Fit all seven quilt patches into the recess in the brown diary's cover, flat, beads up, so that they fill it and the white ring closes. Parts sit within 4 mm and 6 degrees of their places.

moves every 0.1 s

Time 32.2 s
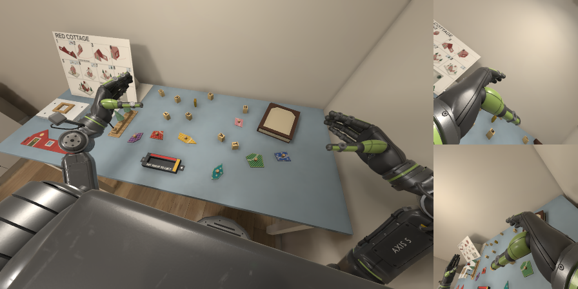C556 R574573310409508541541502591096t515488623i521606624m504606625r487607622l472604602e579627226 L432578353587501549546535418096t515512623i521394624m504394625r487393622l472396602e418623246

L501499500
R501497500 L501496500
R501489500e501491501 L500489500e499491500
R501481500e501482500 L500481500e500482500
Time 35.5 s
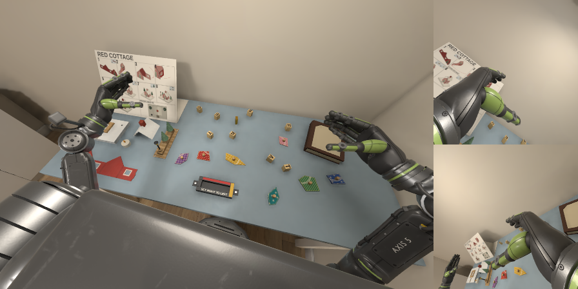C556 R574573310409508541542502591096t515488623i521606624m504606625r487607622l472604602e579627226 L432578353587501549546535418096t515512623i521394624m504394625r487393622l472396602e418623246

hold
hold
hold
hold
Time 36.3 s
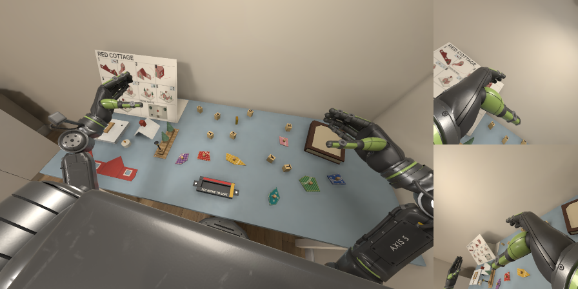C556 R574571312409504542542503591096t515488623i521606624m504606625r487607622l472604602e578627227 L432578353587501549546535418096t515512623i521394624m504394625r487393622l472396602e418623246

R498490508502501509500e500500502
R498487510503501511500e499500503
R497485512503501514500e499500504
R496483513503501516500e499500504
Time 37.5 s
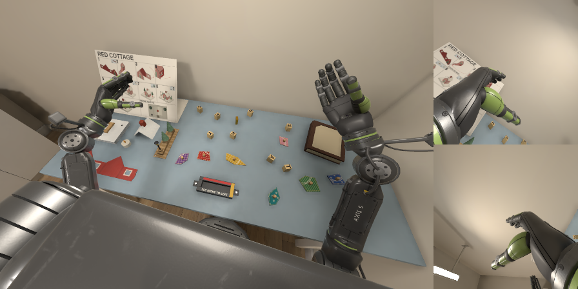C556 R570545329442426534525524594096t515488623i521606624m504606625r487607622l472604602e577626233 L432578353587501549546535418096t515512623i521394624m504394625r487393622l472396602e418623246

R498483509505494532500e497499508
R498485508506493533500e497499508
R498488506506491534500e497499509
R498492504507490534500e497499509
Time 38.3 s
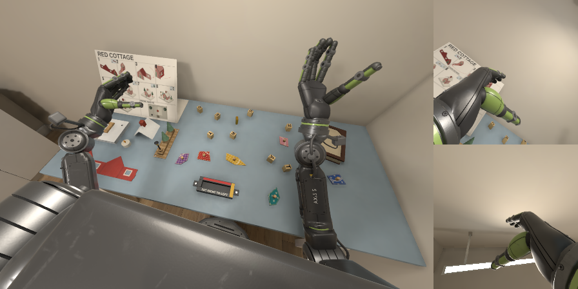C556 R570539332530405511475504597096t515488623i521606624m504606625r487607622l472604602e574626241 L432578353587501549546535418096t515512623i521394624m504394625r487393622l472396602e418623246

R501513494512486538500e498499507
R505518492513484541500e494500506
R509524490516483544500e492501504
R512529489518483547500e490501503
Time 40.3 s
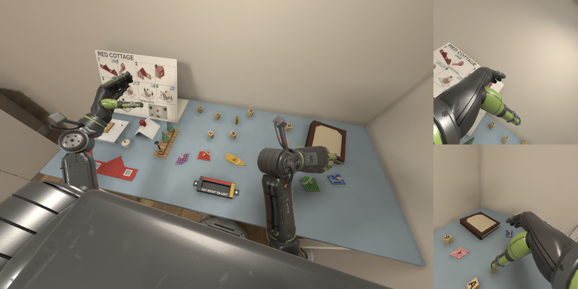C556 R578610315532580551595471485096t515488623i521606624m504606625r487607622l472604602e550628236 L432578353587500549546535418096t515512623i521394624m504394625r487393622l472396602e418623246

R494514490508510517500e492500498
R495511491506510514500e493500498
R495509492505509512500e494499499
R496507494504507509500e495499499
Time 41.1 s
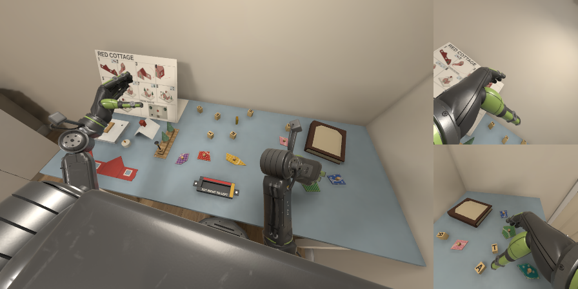C556 R573617310521581555594500465096t515488623i521606624m504606625r487607622l472604602e546628235 L432578353587500549546535418096t515512623i521394624m504394625r487393622l472396602e418623246

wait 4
R502499499
hold
hold
hold
Rm500499500
Ri498500500m500488501r500494501l500499501
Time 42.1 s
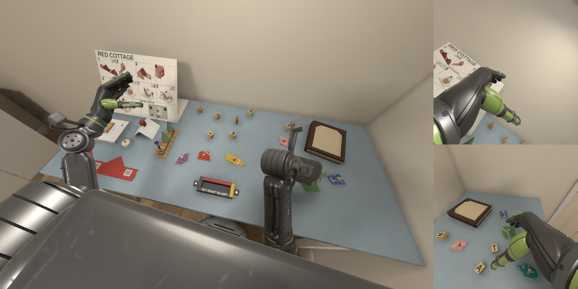C556 R574617310521581555594500465096t515488623i521606624m504606625r487607622l472604602e546628235 L432578353587500549546535418096t515512623i521394624m504394625r487393622l472396602e418623246

Ri496500500m500457488r500467498l502482507
R501499500i495500500m501442464r502438474l505451500
Rm502455454r502444453l507437474
Ri498500500m502479465r503468451l505455454
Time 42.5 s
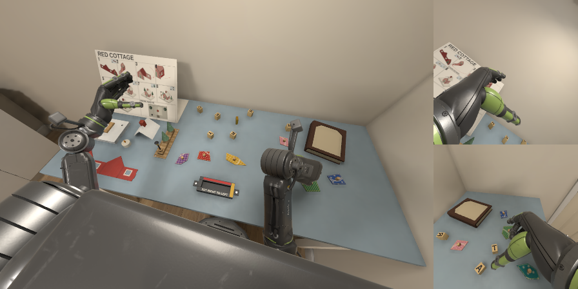C556 R574616310521581555594500465074t515488623i516605624m505549594r489547599l476556603e546628235 L432578353587500549546535418096t515512623i521394624m504394625r487393622l472396602e418623246

Rr502492471l503483458
Rm501498493r500499490
Rm500500495l501500496
R500500499t500510501i500490501r500501496l500501498
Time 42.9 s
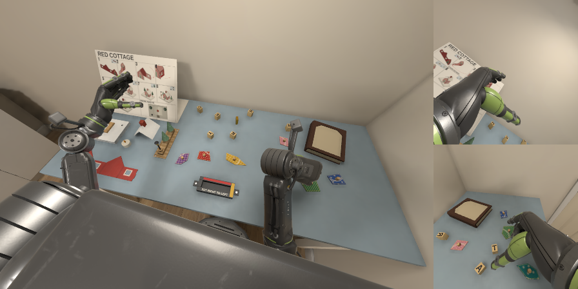C556 R574616310521581555594500465072t515488623i516605624m506543576r490540570l479538561e546628235 L432578353587500549546535418096t515512623i521394624m504394625r487393622l472396602e418623246

R499501497t500512501i500489501e505501498
R498501495t500514501i500487501l500501498e509502497
R498501494t500512500i500487500e510502497
R497502493t500513500i500486500e507502495
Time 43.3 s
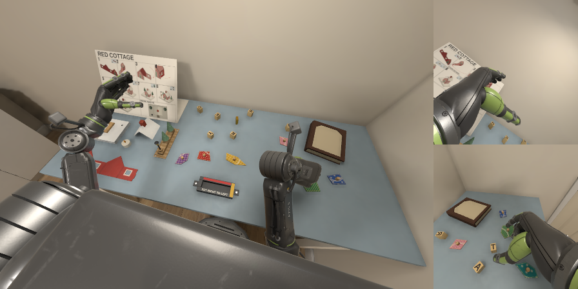C556 R573617309521581555594500465049t515503624i516590625m506544574r490540566l479539560e549629234 L432578353587500549546535418096t515512623i521394624m504394625r487393622l472396602e418623246

R495503491501500500500t500513500i500488500
R493504488t500512500i500488500
R492504487t500510500i500488500
R491505486t500509500i500488500
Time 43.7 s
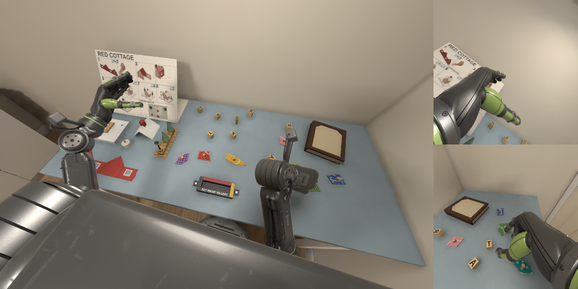C556 R570619304521580556594500465026t515517624i516574625m506544574r490540566l479539560e549629229 L432578353587500549546535418096t515512623i521394624m504394625r487393622l472396602e418623246

R491506485501500500500t500509500i500495500
R490507484t500508500i499496500e501501480
R490507483t500505499i500493499m500500499r500500499
R490508482500500500500t500502500i500497500m500499500r500499500
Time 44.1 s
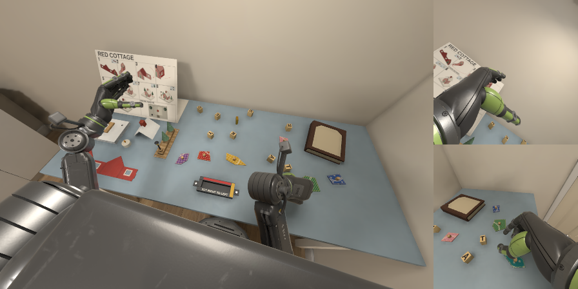C556 R565622298521580557594500465013t515527624i515566625m506544574r490540566l479539560e549630220 L432578353587500549546535418096t515512623i521394624m504394625r487393622l472396602e418623246

R489508482501500500500t500509498i501491498m500500499r500500499l500500499
R489509483t500501500i500502500m500500501r500500501l501500500
R491511486501500500500t500506499i500494499m500500499r500501499l500500499
R492514487t500496501i499504501m500500501r500500501l500500501
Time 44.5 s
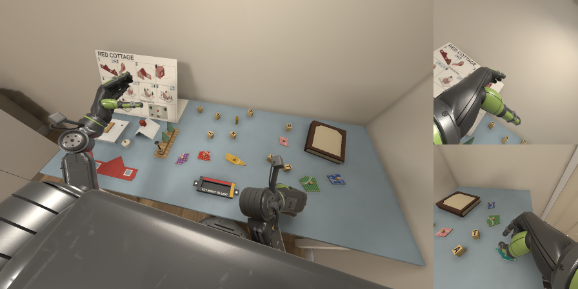C556 R561626291521579558594500465007t515531624i516562625m506544574r490540566l479539559e548629211 L432578353587500549546535418096t515512623i521394624m504394625r487393622l472396602e418623246

R492515488t500497501i499503501
R493514490500500499500
R495514493501500499500e506498488
R497515496e503498489
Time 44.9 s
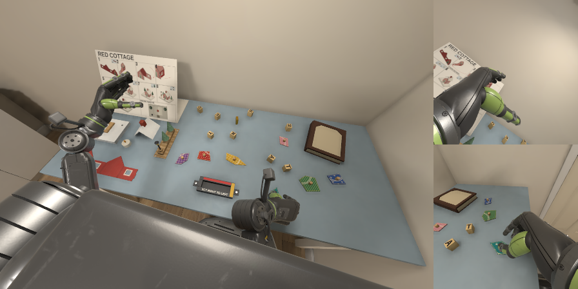C556 R557633287522578559594500465011t515528624i515565625m506544575r490540567l478539560e549628203 L432578353587500549546535418096t515512623i521394624m504394625r487393622l472396602e418623246

R500515499e494496488
R501513501e490496489
R501509501e494498494
R501506501
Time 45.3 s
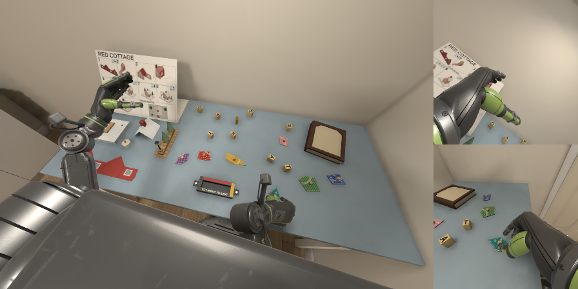C556 R557638286522578559594500465011t515528624i515565626m506544575r490540567l478539560e547626199 L432578353587500549546535418096t515512623i521394624m504394625r487393622l472396602e418623246

R502504502
R502503502
hold
hold
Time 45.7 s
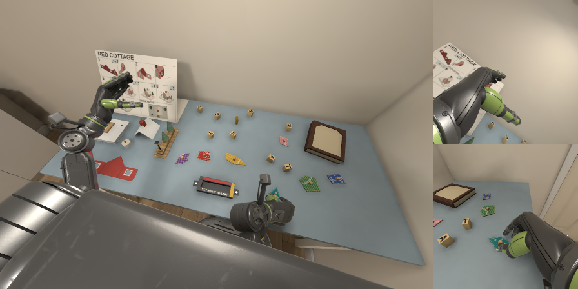C556 R557639287522578559594500465011t515528624i515565626m506544575r490540567l478539560e547626199 L432578353587500549546535418096t515512623i521394624m504394625r487393622l472396602e418623246

R500500500
hold
R501502501
R503506503
R504510505
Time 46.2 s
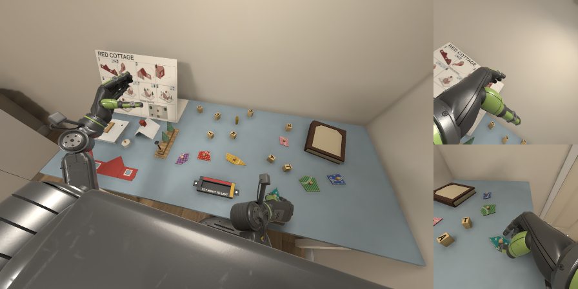C556 R558641288522578559594500465011t515528624i515565626m506544575r490540567l478539560e547626199 L432578353587500549546535418096t515512623i521394624m504394625r487393622l472396602e418623246

R504514506
R504516505t500506500i501495500
R503512504
R502507502t500506500i501494500
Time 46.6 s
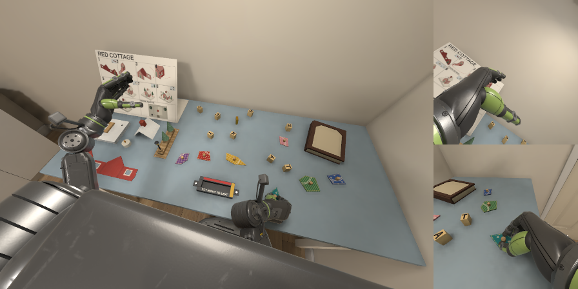C556 R559647290522578559594500465004t515533625i516561626m506544575r490540567l478539560e548627200 L432578353587500549546535418096t515512623i521394624m504394625r487393622l472396602e418623246

Rt500505500i500494500
Rt499504500i500498500
Rt499501499i500497499
Rt499506498i501493498m500500499r500500499l500500499
R501501500500500500500t500511496i502487496m500500497r500500497l501500497
R501501500t500514495i502485494
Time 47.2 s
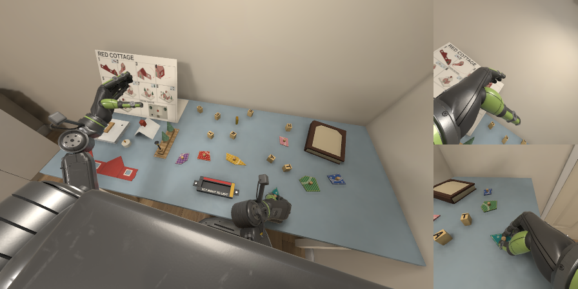C556 R559647290522578559594500465001t516535624i516558626m506544573r490540566l479539559e548627200 L432578353587500549546535418096t515512623i521394624m504394625r487393622l472396602e418623246

Rm500500497r500500497
Rt500514495i502485494m500500497r500500497l501500497
Rm500500497r500500497
Rm500500497r500500497
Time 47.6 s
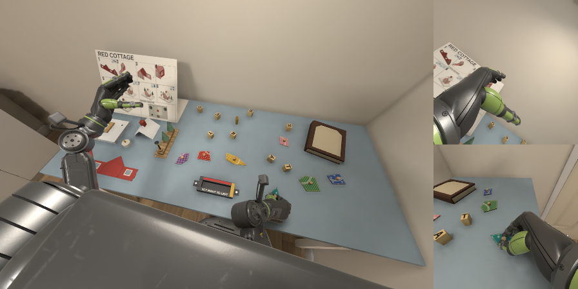C556 R559647290522577559594500465000t516536624i516557625m506544570r490540562l479539555e549627200 L432578353587500549546535418096t515512623i521394624m504394625r487393622l472396602e418623246

R501498500m500500497r500500497l500500498
R501491500500499500500
R504480502500497500500t500512496i502488496m500500497r500501497l500500498e504501504
R509468506500494500500t500507498i501492498m500500497l500501498e509503509
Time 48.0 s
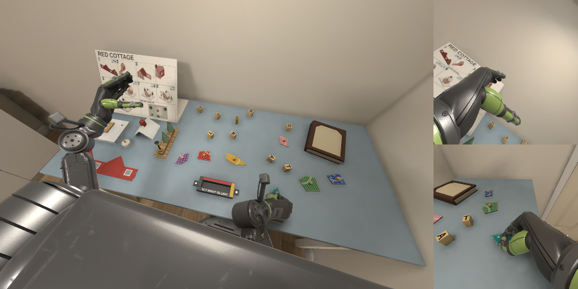C556 R559643290521578560594500467000t516536624i516558625m506544567r491540559l479540553e549627200 L432578353587500549546535418096t515512623i521394624m504394625r487393622l472396602e418623246

R520464515500490500500t500506498i501493498m500500497e516505515
R535471527500487501500r499502500e527506522
R546481537500485501500l500501500e538505525
R550491541500484500500t501508498m500500501e549501524
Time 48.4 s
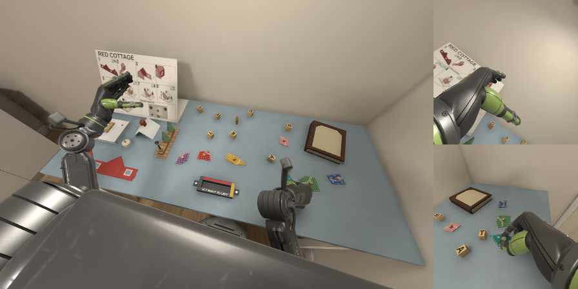C556 R571631301509578562599500485001t515535624i516558626m507544564r490542558l479541552e560629209 L432578353587500549546535418096t515512623i521394624m504394625r487393622l472396602e418623246

R552498541501485500500t501510497i501491497m500501500r500501499e555496521
R552500541501485500500t501511497i502490497e553492518
R552500541500485500500t501512496i502488496m500501499l500500499e548488517
R552500541500485500500t501513496i502487495m500500499e546485517
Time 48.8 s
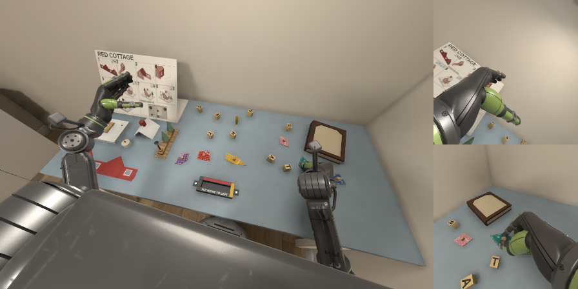C556 R592630319495578563600500507001t516536624i516558626m507545564r490543557l478541552e582626218 L432578353587501549546535418096t515512623i521394624m504394625r487393622l472396602e418623246

R552501541500485501500t501514495i502485494r500501499e544482517
R552502541500485501500t502514495m500500499l500501500e541480519
R552501541501485500500t502515495e539478521
R552501541501485500500t502514495
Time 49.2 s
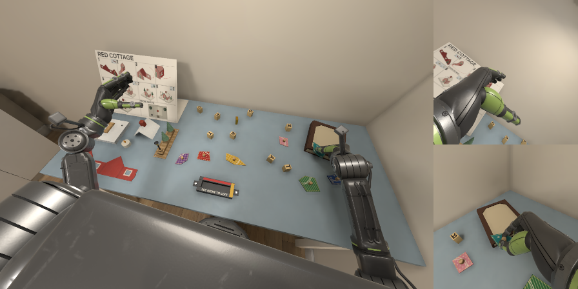C556 R613630337481578560595500530000t516536624i516557625m507545563r490543556l478542551e599618227 L432578353587501549546535418096t515512623i521394624m504394625r487393622l472396602e418623246

R552501541500485500500
R552501541500485500500
R549503539500486501500
R545505535501487501500
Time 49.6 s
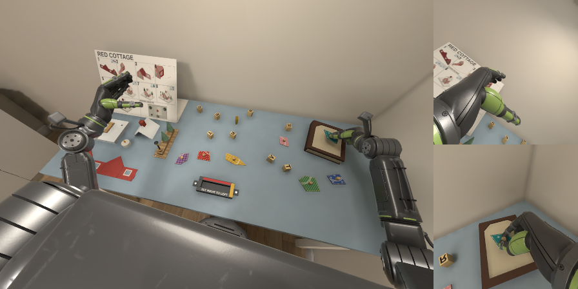C556 R633630355468578554586501551001t516536624i516557625m507545563r490543556l478542551e610605242 L432578353587501549546535418096t515512623i521394624m504394625r487393622l472396602e418623246

R538507530501489500500
R528510521500492499500
R517513513500495499500
R507514505
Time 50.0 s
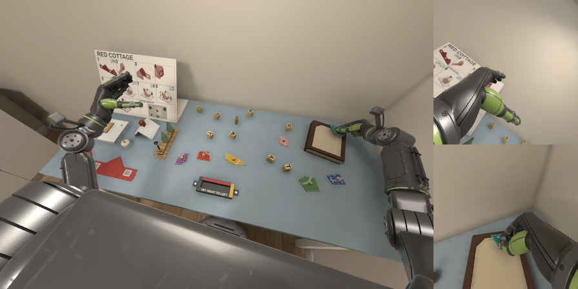C556 R646634365461578550579500562001t516536624i516557625m507545563r490543556l478542551e611596257 L432578353587501549546535418096t515512623i521394624m504394625r487393622l472396602e417623246

R502510501500499500500
R500505499t501511497i502489497
Rt500507498i501494498
Rm500500501r500499500l501499500
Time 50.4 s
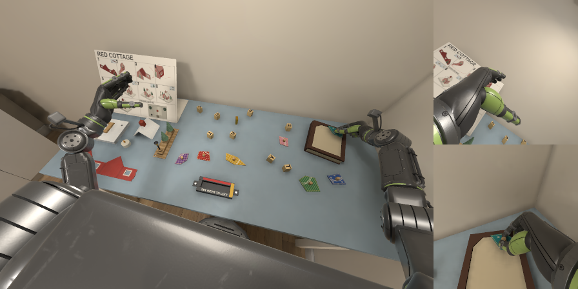C556 R646636366461577550578500562001t516535624i516558626m507545563r490543556l478542551e610595259 L432578353587501549546535418096t515512623i521394624m504394625r487393622l472396602e418623246

Rr500499501l501499501
Rt501507498m500499502
hold
R499499499
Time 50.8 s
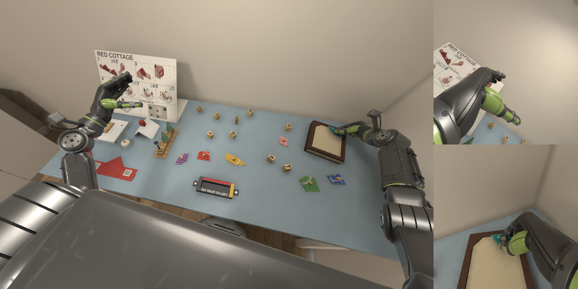C556 R646637365461578549578500562001t516535624i516558626m507544565r490542557l478541552e610595259 L432578353587501549546535418096t515512623i521394624m504394625r487393622l472396602e418623246

R498499499
hold
hold
R502497498
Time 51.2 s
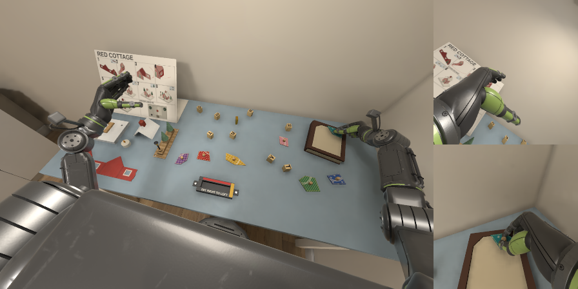C556 R646637365461578549578500562001t516535624i516558626m507544565r490543557l478541552e610595258 L432578353587501549546535418096t515512623i521394624m504394625r487393622l472396602e418623246

R503497497
hold
R500500499
R500502499
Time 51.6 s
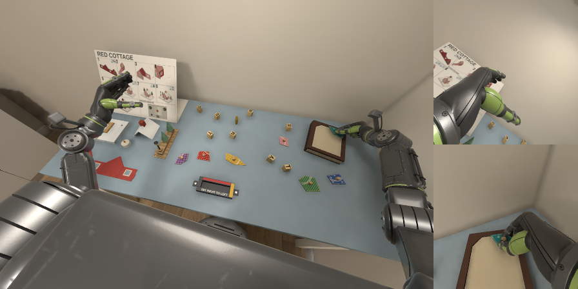C556 R647637365461578549578500562001t516535624i516558626m507544565r490543557l478541552e611595258 L432578353587501549546535418096t515512623i521394624m504394625r487393622l472396602e418623246

R500502499
R500502499
R501501500
R501500500
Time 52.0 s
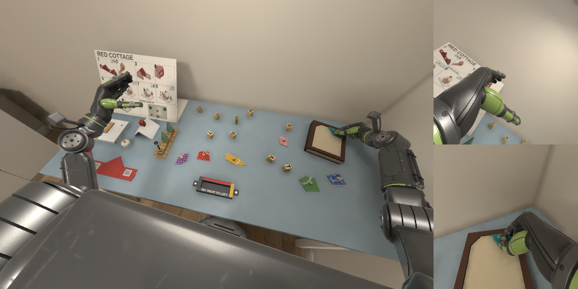C556 R647638365461578549578500562001t516535624i516558626m507544565r490543557l478541552e610595259 L432578353587501549546535418096t515512623i521394624m504394625r487393622l472396602e418623246

R501500500
hold
R500500499
hold
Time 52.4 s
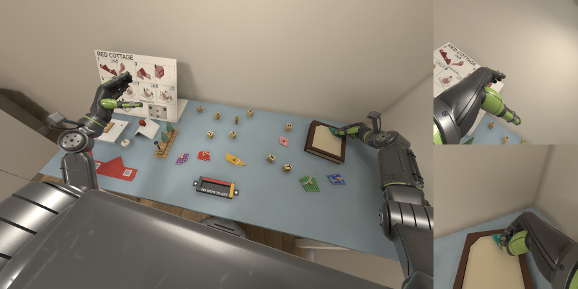C556 R648638365461578549578500562001t516535624i516558625m507544565r490543557l478541552e610595260 L432578353587501549546535418096t515512623i521394624m504394625r487393622l472396602e418623246

hold
Rt500505499i500495499
R500499499t500502500i500498500
Rt500499500i500501500
R500498499t500497500i500503500
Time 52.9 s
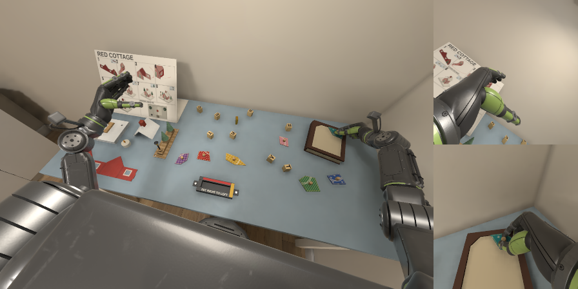C556 R648638365461578549578500562002t516534625i516558626m507544565r490543557l478541552e610595260 L432578353587501549546535418096t515512623i521394624m504394625r487393622l472396602e418623246

R499493499t500495499i499505499
R498487499500501500500t499494499i499507499m500499503r500498503l500499503
R491478497500503500500t499496500i499505500m500498504r500498504
R480473494500506500500m500500507r500497504
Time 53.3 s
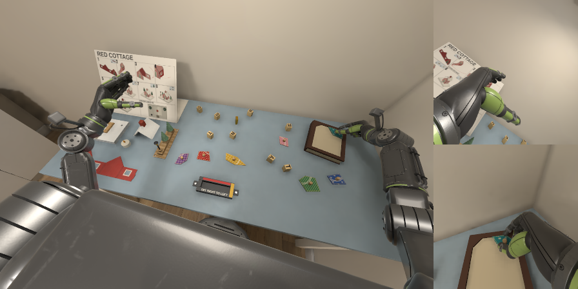C556 R646633365462578550580500561010t515528624i515565625m507543567r490541560l478540554e611596256 L432578353587501549545535418096t515512623i521394624m504394625r487393622l472396602e417623246

R463477491500508500500r500498503l500500502
R450485488500510500500r500499503
R443492487500511500500m499500502l500500502
R441496486500512500500m499500502r500500502
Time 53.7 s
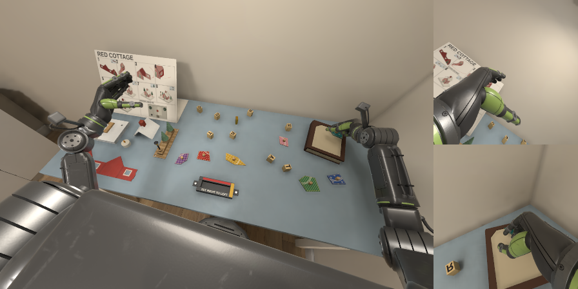C556 R627627360470578555587500549012t515528624i515566626m507544572r490539564l478540556e609605246 L432578353587501549545535418096t515512623i521394624m504394625r487393622l472396602e418623246

R441498486500512500500l500500502
R441499487500511500500r500501501e471523497
R441501488500511501500m500500501r500501502l501499502e468521501
R442504489500511501500e464520504
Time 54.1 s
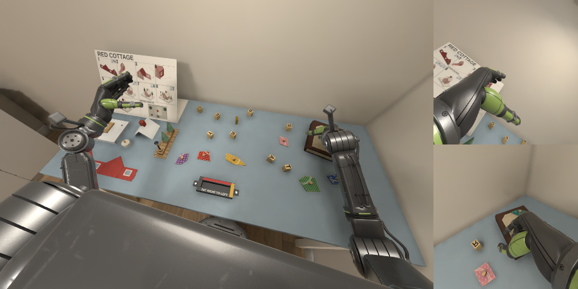C556 R603627354480578560594499533012t515528624i515566626m506543574r490540565l478540558e597615244 L432578353587501549546535418096t515512623i521394624m504394625r487393622l472396602e418623246

R448513493500510500500e463518506
R458521498500509500500e465514507
R473524502499507500500e473509506
R487522505499505500500e483505505
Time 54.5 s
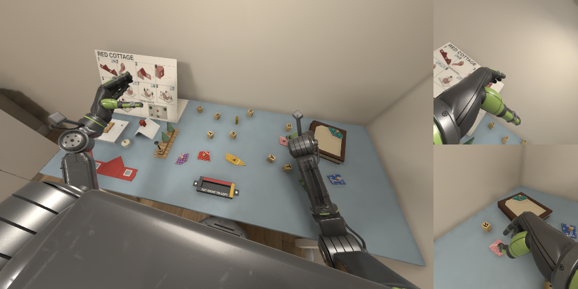C556 R586635353488578562598500520011t515528624i515566626m506543574r490540566l479539559e583621246 L432578353587500549546534418096t515512623i521394624m504394625r487393622l472396602e418623246

R496517504500503500500
R499511503
R501505501
hold
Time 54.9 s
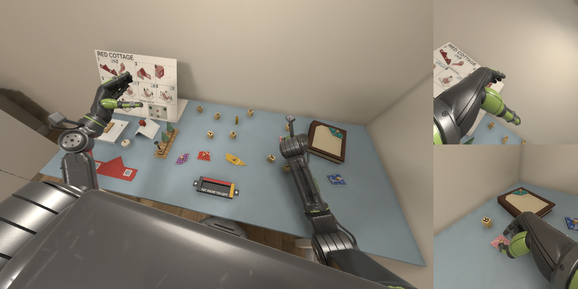C556 R585640355490578562599499517011t515528624i515566626m506543574r490540566l479539559e580622247 L432578353587501549546534418096t515512623i521394624m504394625r487393622l472396602e418623246

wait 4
R502499499
hold
hold
hold
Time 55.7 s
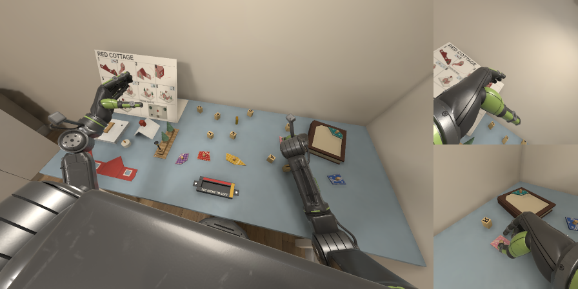C556 R585640355490578562599500517011t515528624i515566626m506543574r490540566l479539559e580622247 L432578353587501549546535418096t515512623i521394624m504394625r487393622l472396602e418623246

R501502500
R500506501
R500510503
R500511503t500505500i501494500
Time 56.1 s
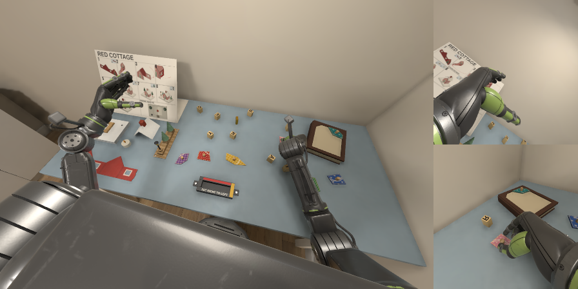C556 R585644356490578562599500517011t515528624i515566626m506543574r490540566l479539559e580622247 L432578353587501549546535418096t515512623i521394624m504394625r487393622l472396602e418623246

R500509502
R500506501t500505500i501494500
R500503500t500505500i500494500
Rt500505500i500495500
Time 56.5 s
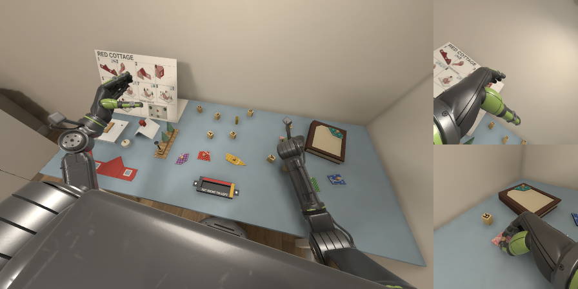C556 R585646357490578562599500517002t515534625i516559626m506543574r490540566l479539559e579622247 L432578353587501549546535418096t515512623i521394624m504394625r487393622l472396602e418623246

Ri500497500
Rt500504499i501494498r500500499
Rt500509497i502489496m500500497r500500498l500500498
Rt501514495i503484494r500500497
